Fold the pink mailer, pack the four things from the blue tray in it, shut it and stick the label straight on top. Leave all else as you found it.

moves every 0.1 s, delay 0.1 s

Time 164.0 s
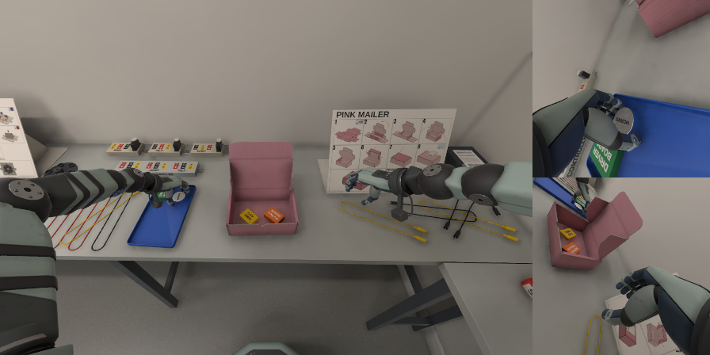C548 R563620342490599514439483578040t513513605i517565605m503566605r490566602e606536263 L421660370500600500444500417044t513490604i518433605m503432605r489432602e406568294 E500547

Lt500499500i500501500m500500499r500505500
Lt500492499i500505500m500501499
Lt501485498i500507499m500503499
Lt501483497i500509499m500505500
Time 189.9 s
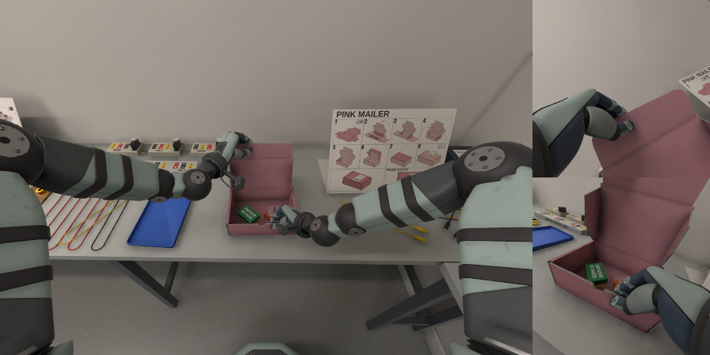C548 R506648335442582499499500600000t513535604i519544606m504546605r489546603e579557299 L488600369556558559501570429000t514468604i517454606m503458603r490459602e422543294 E500547

R500507499 L500501486507500500500
R501507498 L500502483509500500500
R501507498 L501503484509500500500t501472485e502521511
L501507486510500500500e502530514
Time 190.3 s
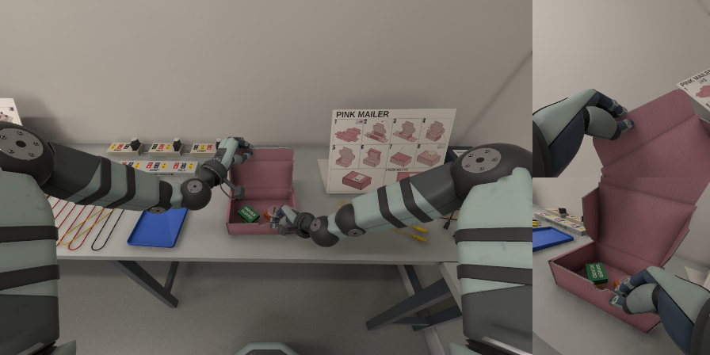C548 R506649336442581500498499600000t513535604i518544606m505545604r489545602e579558300 L488600365556553563501576435000t515467604i518455606m504458603r490460602e423546297 E500547

L501509487512501500500e501541515
L501513489512500500500e496548513
L500517491510500501500t501474486i497522489m500506496e485554505
L500520493507500501500e479551499
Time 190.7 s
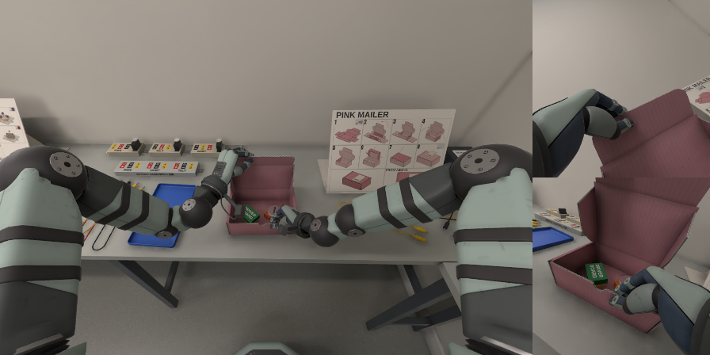C548 R506649337442581500498499600000t514535604i518544606m505545604r489545602e579558300 L489603359557542571502585448000t515465603i519454606m504457604r490460602e422562302 E500547

L500521494505500501500t500477487i497523488m500509495r501506497e483546496
L499521494503499501500t499478488r502509495e490537496
L499521495502499501500e494531496
L499522496501500501500i498519490m503511494e495529495
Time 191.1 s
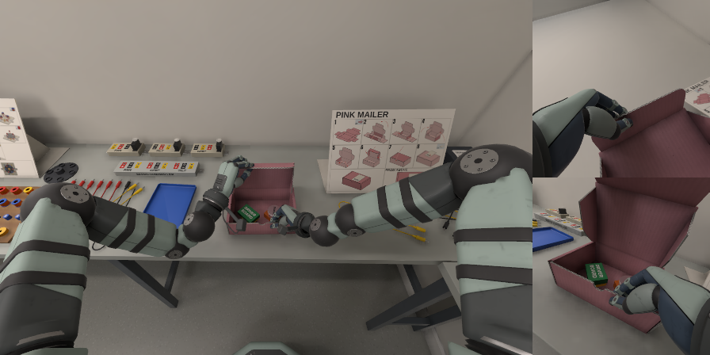C548 R506649337442581500498499600000t514535604i518544606m505545604r489545602e579558301 L489608356557535575501590456000t514465603i518456605m501456604r489456604e415580301 E500547

L499523497502500500500t502473485i498515492e494531493
L499525498504500500500t503471485i499513494e496537491
L499526499505500501500t505470484i498516492m501509496r500510495e497536490
L499522500502501501500e499523493
